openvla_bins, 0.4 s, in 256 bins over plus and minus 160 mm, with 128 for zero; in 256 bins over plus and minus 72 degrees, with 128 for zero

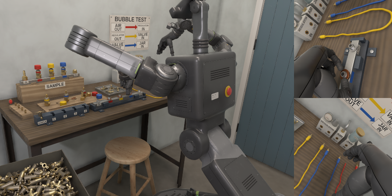R 111 -264 1439, -6 94 34, -69 -29 67, 96, tips 15 -12 123, 21 106 124, 4 106 125, -13 107 122, -28 104 102. L -99 -21 1320, -6 94 34, -11 33 -94, 9, tips 18 -30 107, 18 -63 108, 6 -45 64, -10 -41 58, -22 -41 52. Base. Camera 479, 6 -94 -35

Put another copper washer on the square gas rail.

128 128 128 128 128 128 255 128 128 128 128 128 128 128 128 128 128 128 128 128 128 128 128 130 128 128 128 128 28 128 131 130 127 124 130 128 128 128 128 128 127 128 128 128 128 128 128
